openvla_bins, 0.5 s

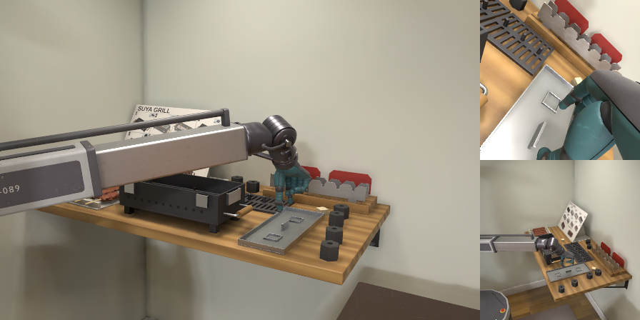R 121 113 1201, -3 98 21, 46 -17 87, 35, tips 15 10 122, 15 85 123, 6 36 87, -8 31 78, -19 32 71. Base. Camera 427, 3 -98 -20

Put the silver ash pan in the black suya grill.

131 140 129 128 128 128 97 128 128 128 128 128 128 128 128 128 128 128 128 128 128 128 128 128 128
